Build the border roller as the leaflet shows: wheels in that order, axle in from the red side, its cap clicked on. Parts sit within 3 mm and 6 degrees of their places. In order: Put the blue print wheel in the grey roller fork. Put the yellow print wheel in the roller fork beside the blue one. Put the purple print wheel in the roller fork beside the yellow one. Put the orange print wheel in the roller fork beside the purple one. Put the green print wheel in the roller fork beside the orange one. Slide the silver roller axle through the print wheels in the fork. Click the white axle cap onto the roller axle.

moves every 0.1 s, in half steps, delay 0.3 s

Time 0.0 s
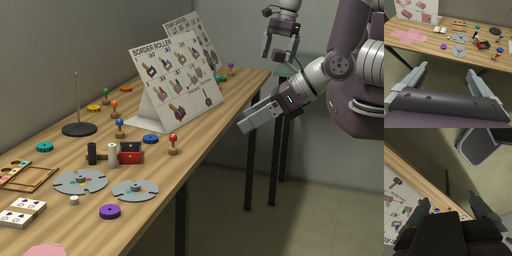C521 R571601669480597483568502427094e616494647 L530599516421560512522510597094e595501526

hold
R501500497500498500500 L501500502500502500500
R499500496503492501500 L502500506497506499496
R498500489506484501500 L500502512492514498500
R495500484507478503496 L500502519489522498497
R494500480509470503500 L501504523486528497500
R494502476511466502500 L500506526485530495496
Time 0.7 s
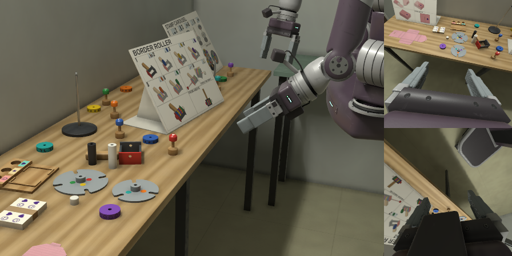C521 R571601668481597484572503431094e616494646 L530600517422560514526512596090e595501526

R492502474511464502500 L501506528483532497500
R491502475509464503497 L501506528483534497497
R492502477509464503500 L503506527483534497500
R492502477511464502500 L503508527482532495497
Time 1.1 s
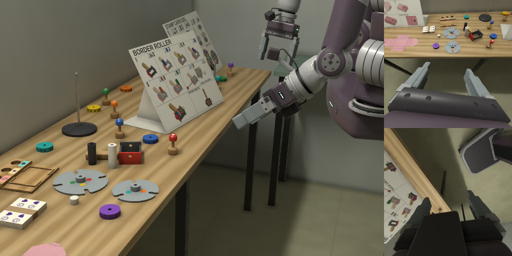C521 R569602663482598488586509450090e616494644 L530601522427565523546522586083e594501527

R494500476511464502500 L501506528483532497500
R492500474509464503496 L501506528485534495496
R491502475509464503500 L503506527485534495500
R491502475509464503500 L505506526482532495497
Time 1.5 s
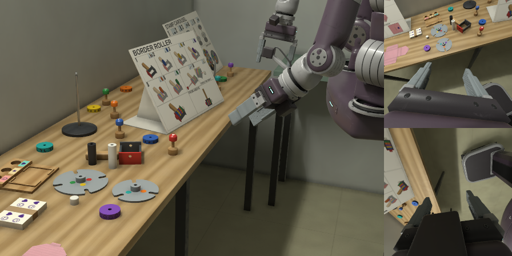C521 R568602658484598491596514476087e616494642 L530603528436570531566530569077e593500528

R492502477510464505500 L503506527483532497500
R492500477510464505497 L503506527483534497496
R492500477511464502500 L505506526483534497500
R492502474511464502500 L504506524483532497497
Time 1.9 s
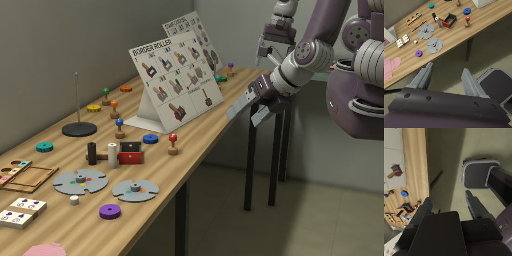C521 R565603652483598495598517503083e616494640 L531604534446576536581535547070e591500530

R491502475509464503500 L504506524485532495500
R491502475509464503497 L504506524484534494497
R492500477511464502500 L504506524482534495500
R492500474511464502500 L504506524483532497496
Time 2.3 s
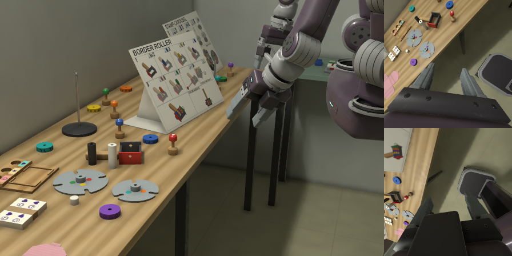C521 R563604647482598499593518531080e616494638 L531606539458583538591537521063e589499532

R494502476509466503500 L504506524485532495500
R493502478507468503500 L503506522485532495497
R493500483506474501500 L503506522483534497500
R497500488506482501497 L504506524483534497496
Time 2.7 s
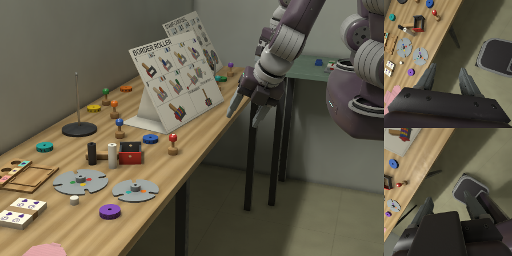C521 R562604642481598502583515553077e616494637 L532607544468588536594535497056e587499534

R498500494 L503506522483532497500
L503506522483532497500
L503504519485530495500
L503504519485528495497
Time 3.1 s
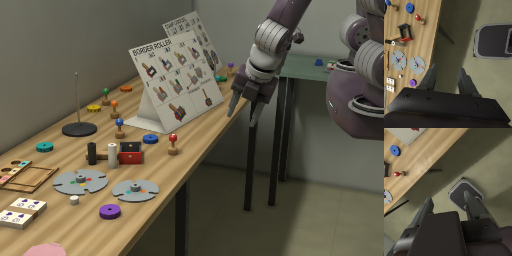C521 R560604639479598503573513567074e615494636 L532609549481593530590529467049e583499538

L503502515489522498500
L502500511492516498500
L503500505496508498500
hold
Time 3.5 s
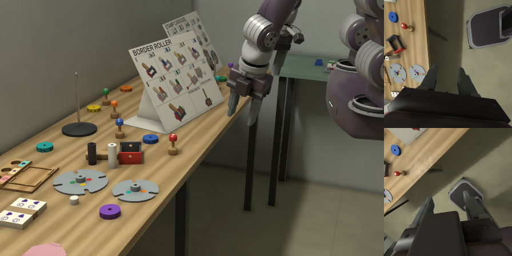C521 R560604639479598503573514567074e615494636 L532610553489597523582522447046e581499541

hold
hold
hold
R503498501
R504498499 L503498501
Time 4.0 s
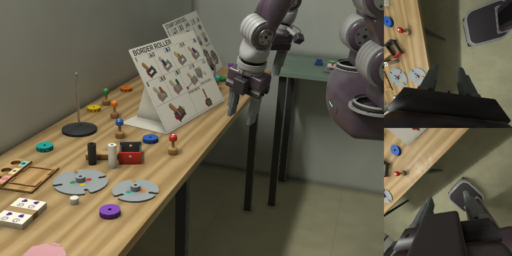C521 R560604639479598503573514567074e615494636 L532611554491597521580520444046e580499542

hold
R503498501500498500500
hold
hold
B501499501
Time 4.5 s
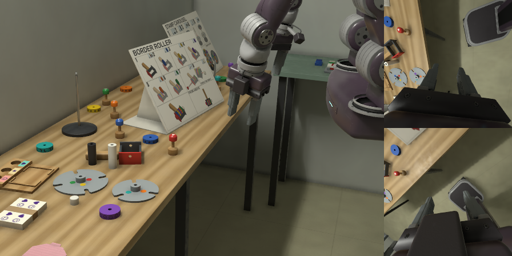C521 R560604639479598503573514567074e615494636 L532611554490597521580520444046e580499542

B506496504
B516490510
L498498504500502500500 B528484517
B538478524
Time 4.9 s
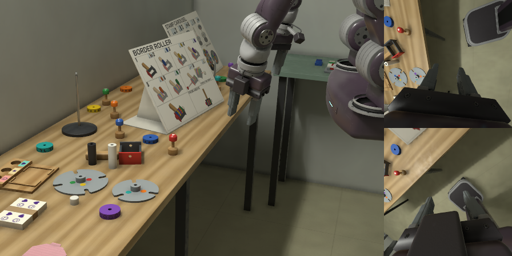C521 R560604639479598503572514568074e614494637 L532610554490597521580520444046e580499542

B546473529
B552470533
B556469535
B557468536
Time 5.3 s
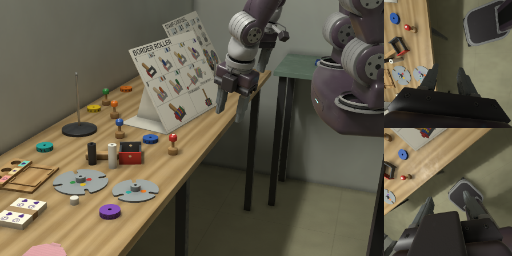C521 R543604645479598502568514572074e597494646 L521610558489597521583521449046e569499550

B555469535
B550471532
B544474528
L506498498 B536479523
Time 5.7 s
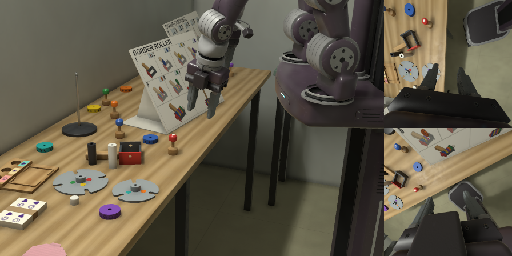C521 R515604652479598499560514579074e570494658 L503610563487597520588520458046e552499559

B526485517
B514491509
hold
hold
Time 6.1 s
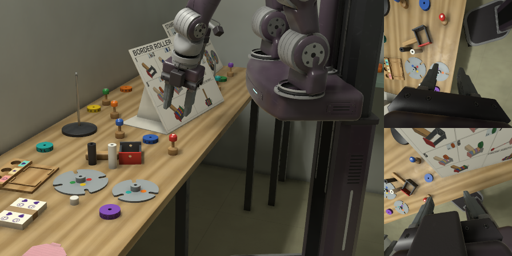C521 R498604655479598498555514582074e554494664 L491610565486597519591520464046e542499564

hold
hold
hold
hold
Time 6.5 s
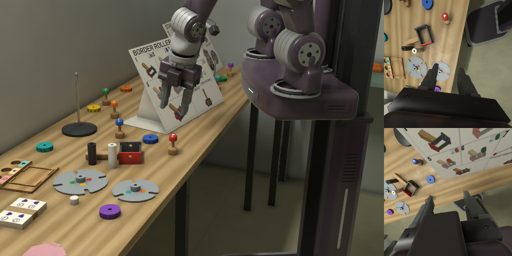C521 R496604655479598498554514583074e550494666 L490610565485597519591521464046e539499566

hold
hold
R498508494501496502500 L498502505498504501500
R490520489503490501500 L489508510497510503500
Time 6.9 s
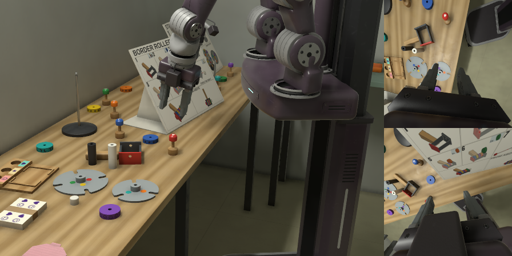C521 R496604655479598498554514583074e549494665 L489611565486597519591520464046e539499565

R480536479505482502500 L479516518493516504500
R472550467508474504497 L471522527489524506497
R467562460508468506500 L462524532486530509500
R465570455508466506500 L459526535486532509500
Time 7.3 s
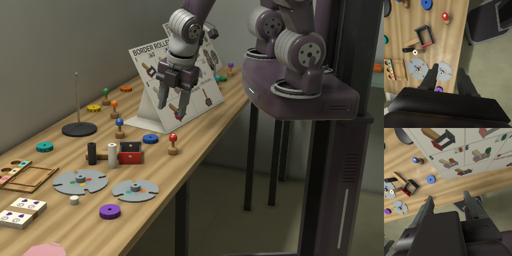C521 R494607653479598498550513586074e547495665 L488612567485597518589521460046e538500566

R465572453509464508500 L459528535486534509500
R465570453509464508500 L457528536486534509500
R466566457506464506500 L458528538485534512500
R467562460506466506497 L458528538485534512497
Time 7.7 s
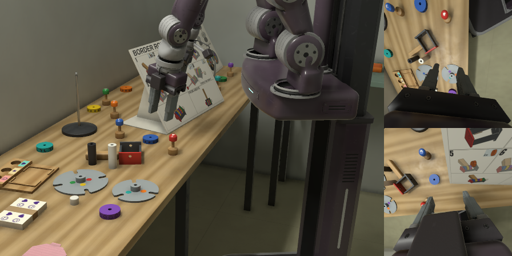C521 R485623643475597500525506597071e529506655 L479619575483598510575519437043e528505571

R474548469506474506500 L458526538486534509500
R484530478504482505500 L456526538486534509500
R492514488501490504500 L456526538487534511500
R496504495 L458528538487534511497
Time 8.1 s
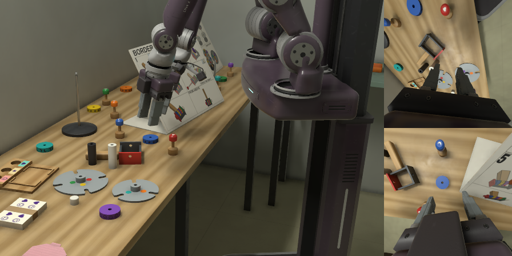C521 R479635636473596500504501600068e524517650 L471624581479598505558516421040e522509576

R499500498 L458528538484534510500
L458528538484532510500
L459526535487532511500
L460524533489530510500
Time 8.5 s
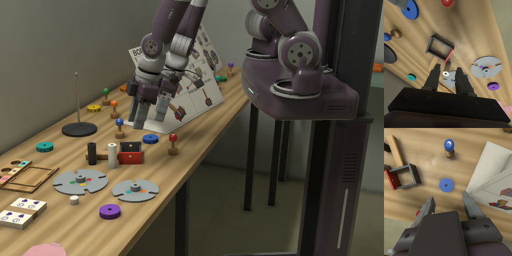C521 R477639633471596500498500600068e523523648 L461631590474596501536510407037e515516582

L471518525490524508500
L481510517493516504500
L491504510497508503500
hold
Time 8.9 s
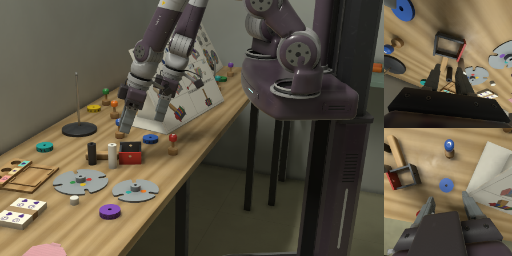C521 R477639633471596499498500600068e523523648 L452637598467594497512502401037e509525589

L500498500
L502498499500500500500
hold
hold
